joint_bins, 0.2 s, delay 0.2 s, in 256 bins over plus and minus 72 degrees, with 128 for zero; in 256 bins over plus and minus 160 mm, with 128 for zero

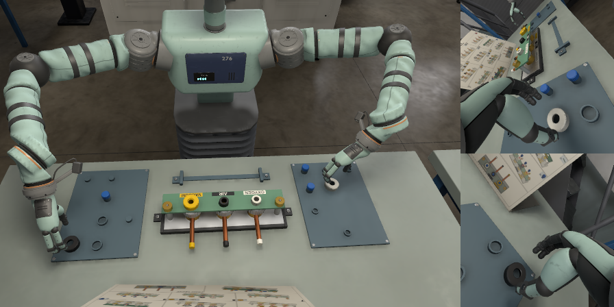R joints 81 84 -72 88 101 -55 35, 611 -388 67, 0 0 -100, 99 13 0, 53, tips 13 6 104, 20 72 106, 5 73 105. L joints 79 99 -76 108 145 -58 -36, 466 327 65, 0 0 -100, -43 90 0, 54, tips 12 -6 105, 20 -72 105, 5 -73 105. Torso joints 197. Base. Camera 988 -31 771, -65 7 -75, 7 100 2

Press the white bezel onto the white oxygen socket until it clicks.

128 128 128 128 128 128 128 169 128 128 128 128 128 128 128 128 128 128 128 128 128 128 128 128 171 128 128 128 128 128 128 128 128 128 128 128 128 128
